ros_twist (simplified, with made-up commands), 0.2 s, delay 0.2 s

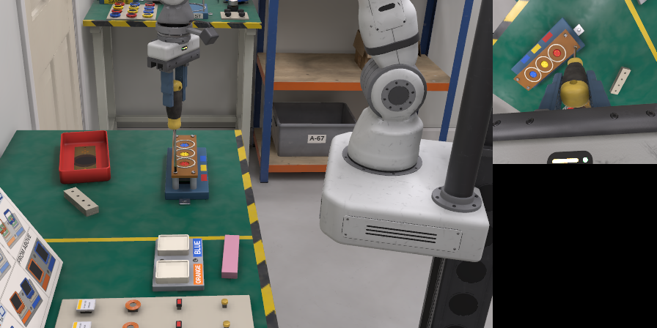R 486 78 227, 1 0 -100, 34 94 0, 31. Base. Camera 135 1241 691, 15 -88 -45, -98 -19 4

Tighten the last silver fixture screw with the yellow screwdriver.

twist: {linear: {x: -0.007, y: -0.001, z: 0.000}, angular: {x: 0.03, y: 0.00, z: -2.12}}
gripper: {position: 0.000}
cmd_vel: {linear: {x: 0.000, y: 0.000}, angular: {z: 0.00}}
